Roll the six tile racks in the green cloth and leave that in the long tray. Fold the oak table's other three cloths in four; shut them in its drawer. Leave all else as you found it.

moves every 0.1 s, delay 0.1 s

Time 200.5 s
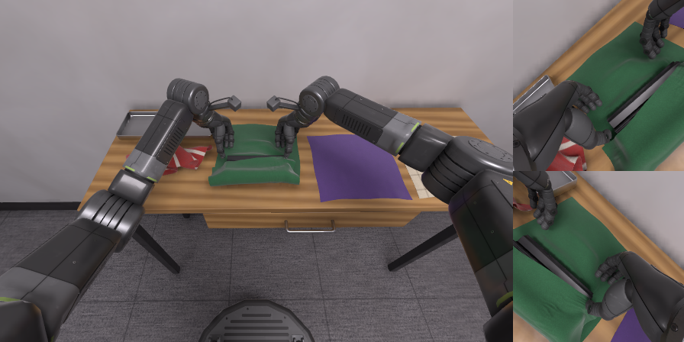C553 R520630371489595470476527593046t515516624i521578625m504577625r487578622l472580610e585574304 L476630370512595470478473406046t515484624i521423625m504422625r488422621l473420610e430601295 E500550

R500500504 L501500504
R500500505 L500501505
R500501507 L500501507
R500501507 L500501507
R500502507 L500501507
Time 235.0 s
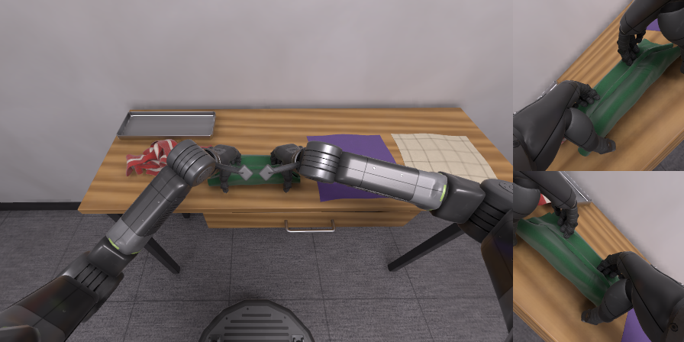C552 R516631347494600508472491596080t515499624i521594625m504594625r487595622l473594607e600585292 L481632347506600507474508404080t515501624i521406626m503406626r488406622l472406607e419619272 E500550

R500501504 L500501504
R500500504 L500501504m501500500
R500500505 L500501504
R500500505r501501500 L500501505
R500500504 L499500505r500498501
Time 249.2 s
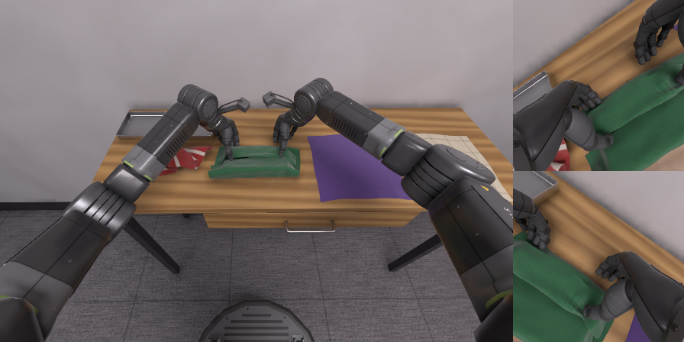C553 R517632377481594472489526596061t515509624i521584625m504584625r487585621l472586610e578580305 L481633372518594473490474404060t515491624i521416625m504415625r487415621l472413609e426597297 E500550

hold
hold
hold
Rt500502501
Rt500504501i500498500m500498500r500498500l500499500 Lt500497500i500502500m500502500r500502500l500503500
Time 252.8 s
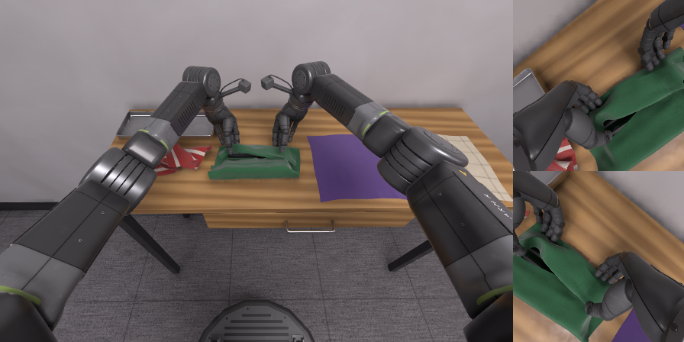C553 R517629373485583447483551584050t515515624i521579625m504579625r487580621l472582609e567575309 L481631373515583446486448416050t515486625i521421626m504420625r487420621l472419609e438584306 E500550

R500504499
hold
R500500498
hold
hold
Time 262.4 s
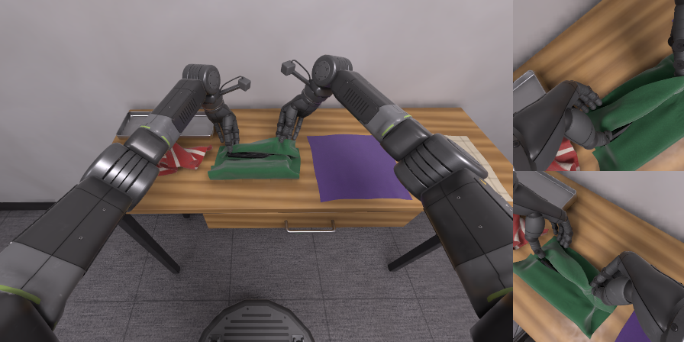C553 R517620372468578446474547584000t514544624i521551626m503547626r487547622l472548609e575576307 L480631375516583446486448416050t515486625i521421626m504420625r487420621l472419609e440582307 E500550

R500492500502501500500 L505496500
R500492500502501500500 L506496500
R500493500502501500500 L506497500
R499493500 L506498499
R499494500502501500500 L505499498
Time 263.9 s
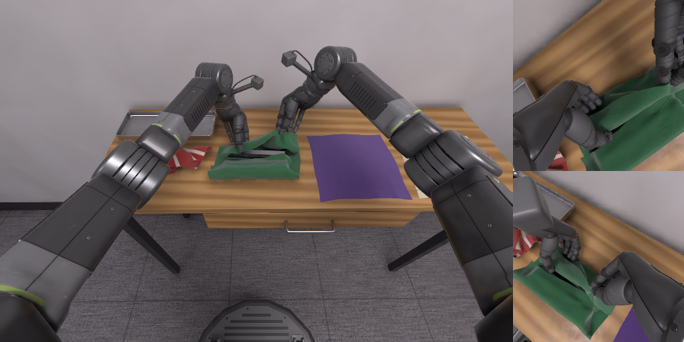C553 R517614373466581453477542588000t514544624i521551626m503547626r487547622l472548609e578574307 L488630374515583447486448416050t515486625i521421626m504420625r487420621l472419609e445581307 E500550

L500500493
L500499493
R500498499 L499499493
L499498493
L500498494
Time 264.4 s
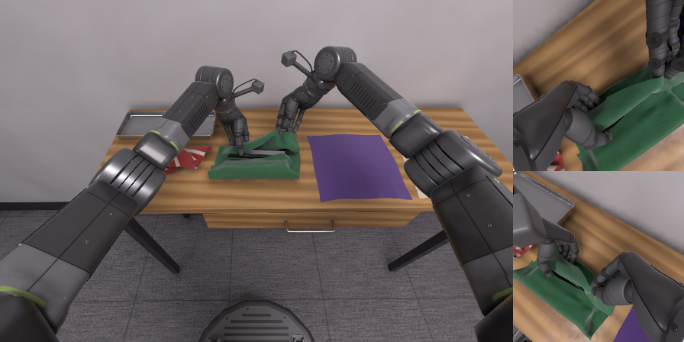C553 R517614373466581452477542588000t514544624i521551626m503547626r487547622l472548609e578574307 L488630371515583447486448416050t515486625i521421626m504420625r487420621l472419609e442585306 E500550

L500498496
hold
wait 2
L499498499
L498497498
L496496498
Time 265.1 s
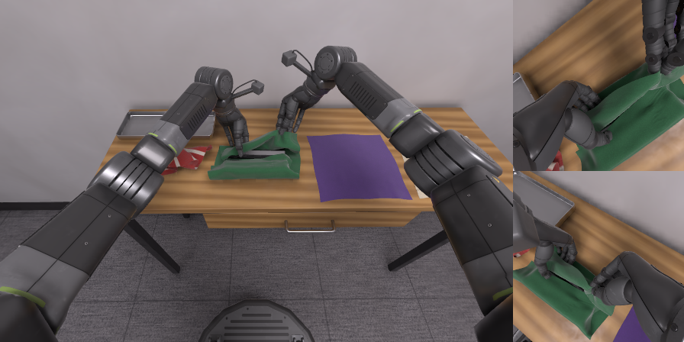C553 R517614373466581452477542588000t514544624i521551626m503547626r487547622l472548609e578574307 L488630370515583446486448416050t515486625i521421625m504420625r487420621l472419609e441586305 E500550

L495495498
L494494498
L495494498
L495494498
L496494498
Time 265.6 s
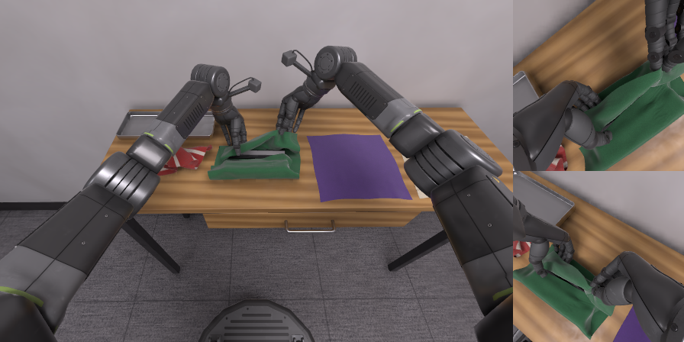C553 R517614373466581452477542588000t514544624i521551626m503547626r487547622l472548609e578574307 L486628369516583446486448416050t515486625i521421625m504420625r487420621l472419609e439586305 E500550

L496493498
L497493498
L497493498
L497493497
L497493497
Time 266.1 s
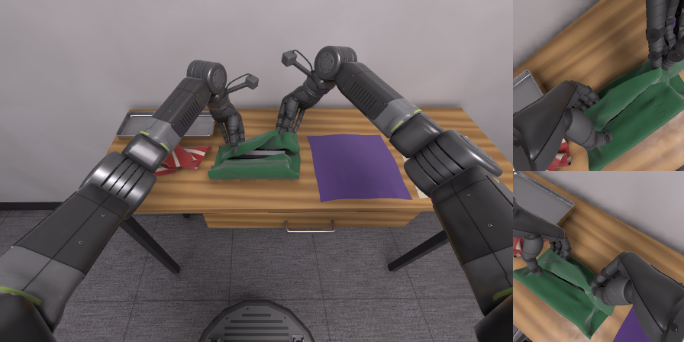C553 R517614373466581452477542588000t514544624i521551626m503547626r487547622l472548609e578574307 L485625369515583446486448416050t515486625i521421625m504420625r487420621l472419609e437586305 E500550

L498494497
L499496498
hold
hold
hold
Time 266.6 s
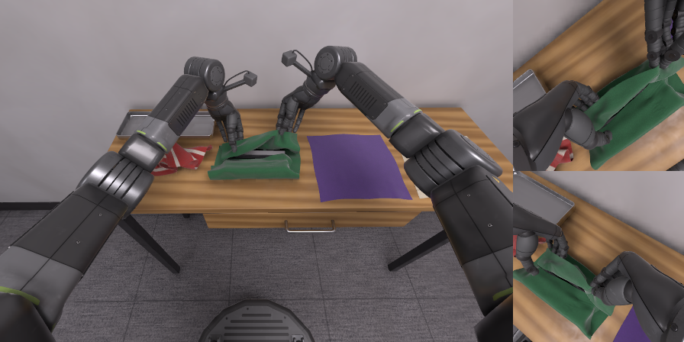C553 R517614373466581452477542588000t514544624i521551626m503547626r487547622l472548609e578574307 L484624369515583446486448416050t515486625i521421625m504420625r487420621l472419609e437586305 E500550

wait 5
Lt500496500i500503500m500503500r500503500l500502500
L500499500t500494500i500505500m500505500r500505500l500504500
L500500501t500494500i500505500m500505500r500505500l500504500
L500500502t500495500i500505500m500505500r500505500l500505500
L500500501t500496500i500505500m500505500r500505500l500505500
L500500501t500496500i500505500m500505500r500505500l500505500
L500500501t500495500i500506500m500505500r500505500l500505500
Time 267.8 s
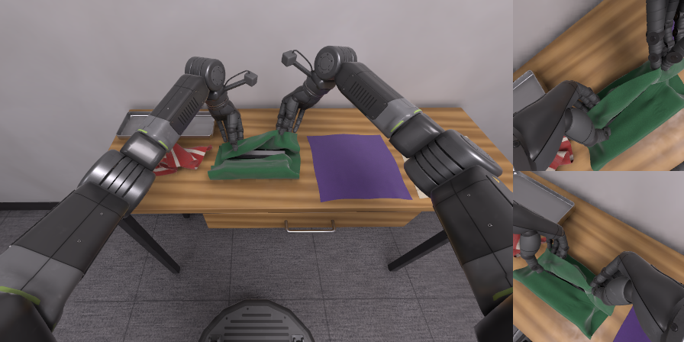C553 R517614373466581452477542588000t514544624i521551626m503547626r487547622l472548609e578574307 L484624369516583446486448416034t515478625i521429626m504429625r487429621l472426609e438585306 E500550

L500500502t500495500i500506500m500505500r500505500l500505500
L500500502t500495500i500506500m500505500r500505500l500505500
L501500501t500495500i500506500m500505500r500505500l501505500
L501500501t499495500i500506500m500505500r500505500l501506500
Lt499495500i500506500m500505500r500505500l500506500
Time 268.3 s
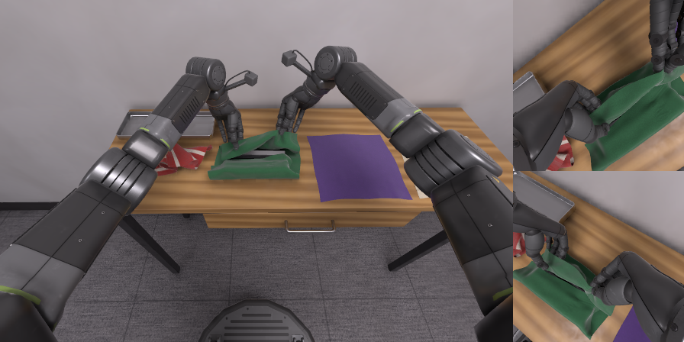C553 R517614373466581452477542588000t514544624i521551626m503547626r487547622l472548609e578574307 L485625371516583446486448416018t516470625i521438626m504437625r487436621l472434609e439584306 E500550

L500500501t500495500i500506500m500505500r500505500l500505500
L500500501t500494500i500506500m500505500r500505500l500505500
L500500501t500494500i500506500m500505500r500505500l500506500
L500500501t500494500i500507500m500505500r500505500l500506500
L500501501t500494500i500507499m500505500r500505500l500506500
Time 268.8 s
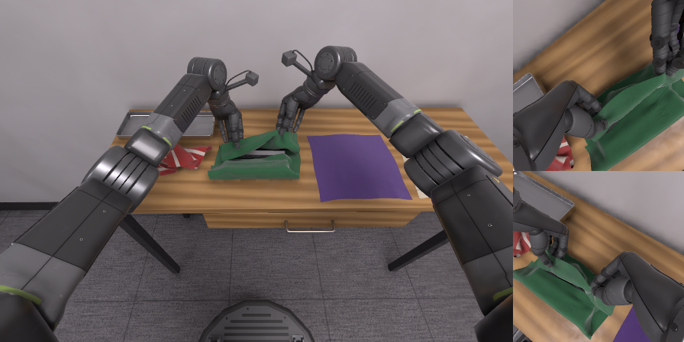C553 R517614373466581452477542588000t514544624i521551626m503547626r487547622l472548609e578574307 L485625372515583446486448416001t515462625i521447626m504444626r487444622l472443609e440583307 E500550

L500500501t500493499i500506498m500505499r500505500l500506500
Lt500492499m500506500r500505500l500505500
Lt500496499i500502499m500505500r500505500
Lt501487495i499508497m500502498
Lt503475490i498514494m501505496
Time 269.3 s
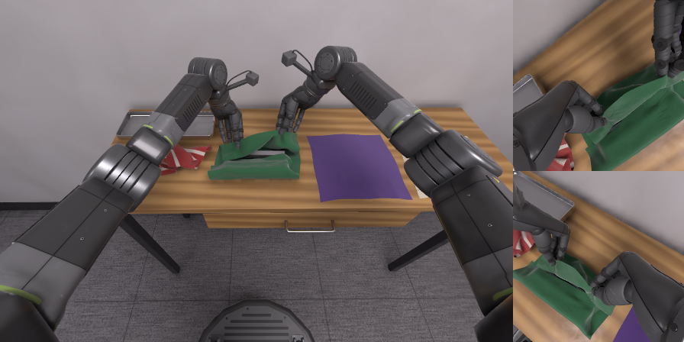C553 R517614373466581452477542588000t514544624i521551626m503547626r487547622l472548609e578574307 L485626372515583446486448416000t514460626i522449626m504451626r487452622l472451610e441582307 E500550

Lt504467485i498518492m501507495
Li498518492
Lm500508496
hold
hold
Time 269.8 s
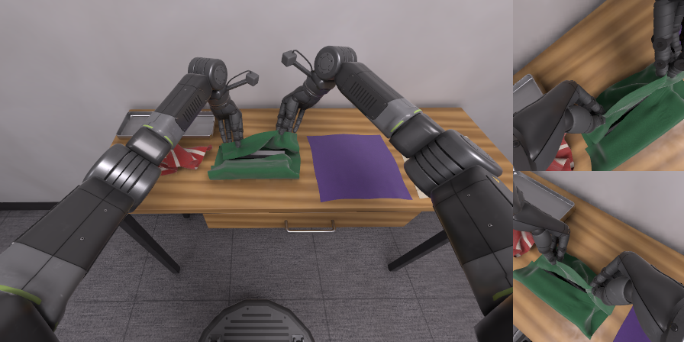C553 R517614373466581452477542588000t514544624i521551626m503547626r487547622l472548609e578574307 L485626372515583446486448416000t514457625i521449626m504450625r487453622l472451610e441582307 E500550

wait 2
R499498499501500499500 L498496499502500497500
R499497498501499498500 L497493500504500495500
R499495498503499497500 L495488500506500492500
R499493498504499497500 L495484499508500491500
R499492498505500497500 L494481498509499492500
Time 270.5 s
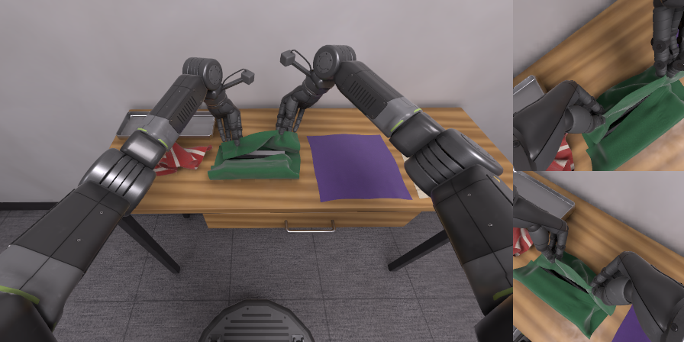C553 R517613373469583454477540589000t514544624i521551626m503547626r487547622l472548609e579573307 L484623373521585451482454413000t514456625i521449626m503450625r487453622l472451610e435586305 E500550

R499492498505500497500 L495481498509499493500
R500492498506500497500 L497481498507500496500
R500491498506500497500 L498481498506500498500
R500490497507501497500 L499480498507500500500
R499490497507501497500 L499480497507499501500e489497499
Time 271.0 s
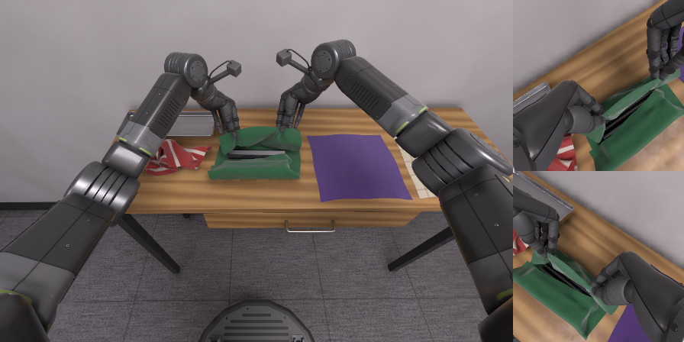C553 R517610373473588462479533592000t514544624i521551626m503547626r487547622l472548609e582572306 L483614373528588463480467408000t514456625i521449626m503450625r487453622l472451610e429589302 E500550

R499489497508501497500 L499479496508499502500e490497499
R499489497508501498500 L500479496508499503500
R500490496507501499500 L500483497507499503500
R500493497506500499500 L500487497505499502500
R500495498 L500492498503500502500
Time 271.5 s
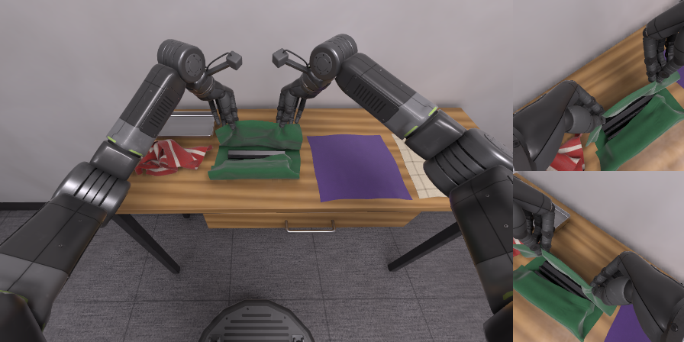C553 R517606373476593473481523595000t514544624i521551626m503547626r487547622l472548609e586572305 L483607373526593473482478404000t514456625i521449626m503450625r487453622l472451610e426588302 E500550

R499497499501500500500
hold
R500499499
hold
hold
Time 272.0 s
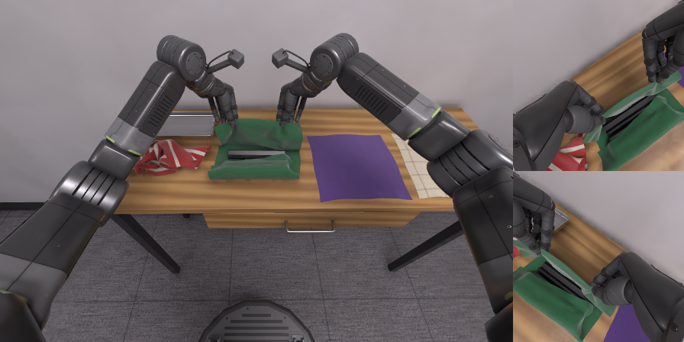C553 R517605373476594475481521596000t514544624i521551626m503547626r487547622l472548609e586572305 L483605372524594476483480404000t514456625i521449626m503450625r487453622l472451610e425588302 E500550

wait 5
R500496496503501500500 L500496496503499500500
R500493493506502499500 L499493493505498500500
R501490488509503499500 L499490488509497500500
R501489484511503499500 L499489484511497500500
R501491481512503500500 L499490481512497500500
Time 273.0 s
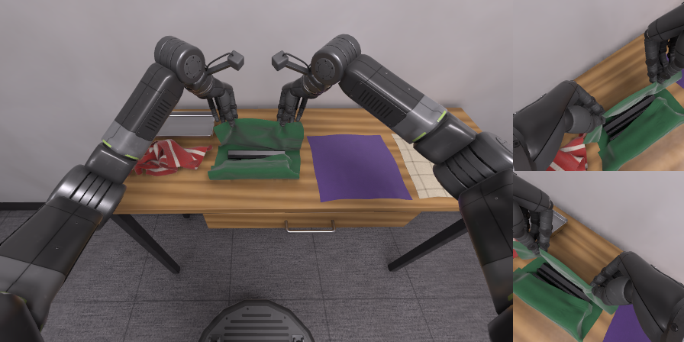C553 R517603371476595482484514598000t514544624i521551626m503547626r487547622l472548609e589572303 L483603371524595482485485402000t514456625i521449626m503450625r487453622l472451610e423590300 E500550

R500494480512503500500 L499493480512497500500
R500497479512503500500 L500497479511497501500
R500500478511502499500e516505488 L500500479511497501500
R500503476511502500500e515506488 L500503477511498500500
R500505475511502500500 L499505475511498500500
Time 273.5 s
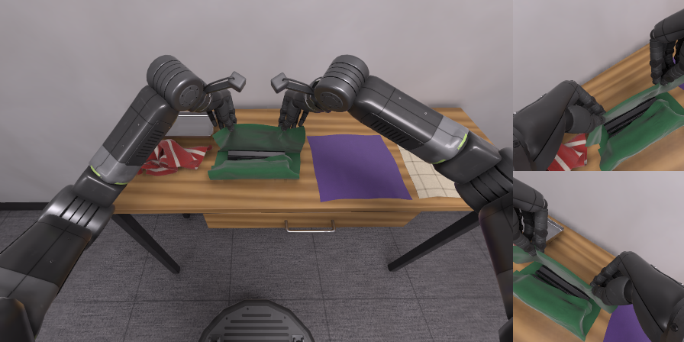C552 R517601362477597504489493599000t514544624i521551626m503547626r487547622l472548609e600575296 L483601362524597504491507401000t514456625i521449626m503450625r487453622l472451610e415599292 E500550

R500507474511503500500 L500507474511498500500
R500507475510503500500 L500507474510497500500
R499508475510502500500 L500508475510498500500
R500509476510502500500 L500508476510498500500
R500509476510502501500 L500509477510498500500
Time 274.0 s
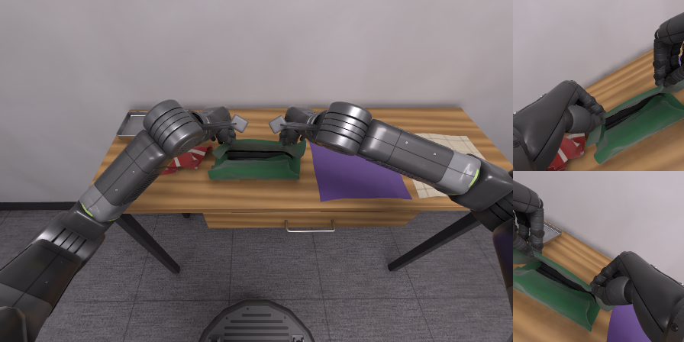C552 R517604352477595521493477597000t514544624i521551626m503547626r487547622l472548609e604580291 L483604352524595521494523403000t514456625i521449626m503450625r487453622l472451610e411605284 E500550

R500510477509502501500 L500510477510498499500
R500512478509502501500 L500512477510498499500e490513474
R500512479509502501500 L500513479509498499500
R500511482508501501500 L500511483507498499500
R500508487506501501500 L500508487505499499500
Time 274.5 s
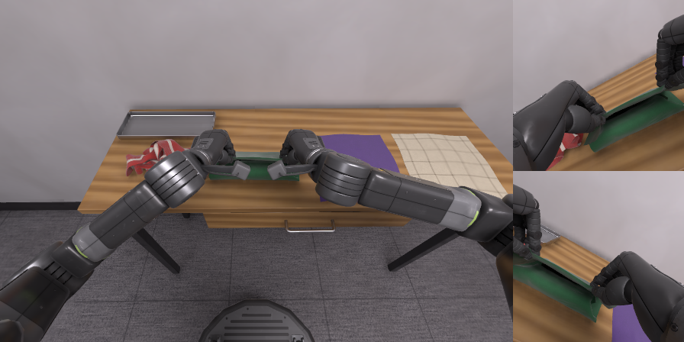C552 R518610341476590537497461592000t514544624i521551626m503547626r487547622l472548609e607590283 L483610341523590538498539408000t514456625i521449626m503450625r487453622l472451610e406613270 E500550

R500504493 L500504492503500499500
hold
R499500499
hold
hold
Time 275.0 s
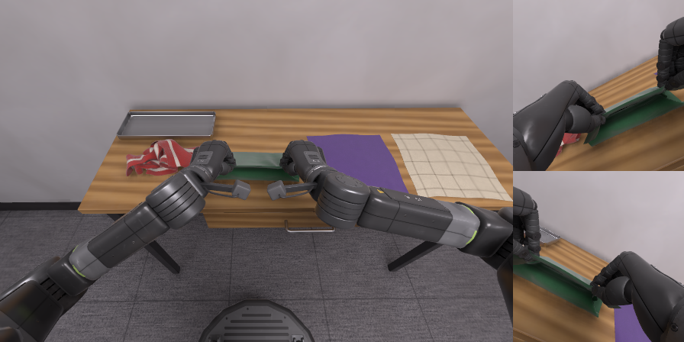C552 R517612339476588541497457590000t514545624i521551626m503547626r487547622l472548609e607592281 L483612339524588541499543410000t514456625i521449626m503450625r487453622l472451610e405615268 E500550

R500499500
hold
R500499501 L500499501
L500499501501500500500
R500499500501500500500
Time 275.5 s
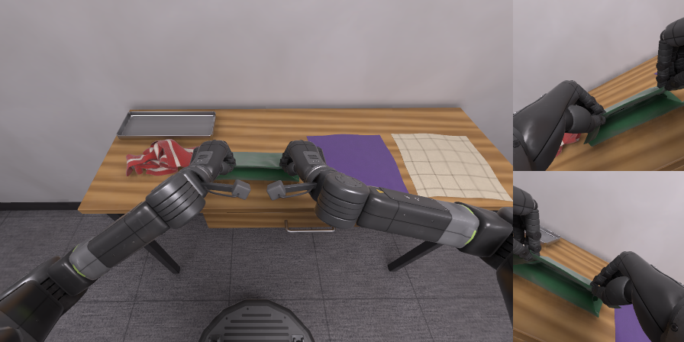C552 R517612339476588541497457590000t514545624i521551626m503547626r487547622l472548609e607592282 L483612339524588541499543410000t514456625i521449626m503450625r487453622l472451610e405614268 E500550

hold
hold
hold
hold
hold
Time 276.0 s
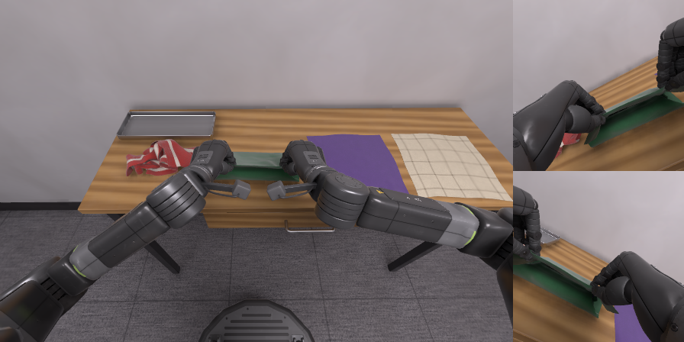C552 R517612339476588542497457590000t514545624i521551626m503547626r487547622l472548609e607592281 L483612339524588542499543410000t514456625i521449626m503450625r487453622l472451610e405615268 E500550

hold
hold
hold
hold
hold
